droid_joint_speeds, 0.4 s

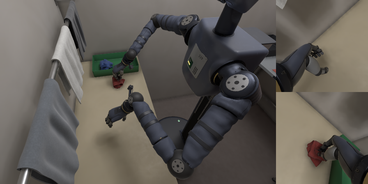R joints 52 68 -85 109 29 -43 65, 494 -314 853, 0 1 -100, 100 6 0, 0, tips 16 40 125, 22 53 126, 8 52 126, -13 47 122, -28 48 109. L joints 49 32 -70 110 22 -83 68, 519 80 914, 0 0 -100, -100 3 0, 52, tips 15 -13 124, 21 -80 125, 4 -80 125, -13 -81 122, -27 -83 109. Torso joints 766. Base. Camera 463 497 1636, -9 -64 -76, -99 14 0

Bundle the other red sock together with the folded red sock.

[-0.02, 0.00, 0.00, -0.01, -0.02, 0.01, 0.01, 1.00, -0.005, -0.040, 0.024, 0.003, 0.027, 0.013, 0.001, 0.021, 0.007, -0.001, 0.018, 0.001, -0.001, 0.013, 0.000, 0.00, 0.00, 0.00, 0.00, 0.00, 0.00, 0.00, 0.46, 0.000, 0.000, 0.000, 0.000, 0.000, 0.000, 0.000, 0.000, 0.000, 0.000, 0.000, 0.000, 0.000, 0.000, 0.000, 0.000, 0.000, 0.000, 0.000]
